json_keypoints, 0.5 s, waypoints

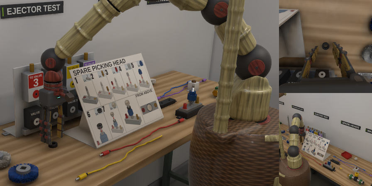R 434 549 45, -1 1 -100, -33 94 1, 54. Base. Camera -800 1128 692, 75 -58 -33, -59 -80 6
{"arm": {"points": [434.4, 547.6, 165.0, 446.0, 513.8, 44.6, 421.5, 583.9, 45.5]}, "base": [0.0, 0.0, 0.000]}

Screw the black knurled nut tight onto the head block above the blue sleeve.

{"arm": {"points": [434.5, 547.8, 143.7, 446.0, 513.9, 23.3, 421.5, 584.0, 24.1]}}
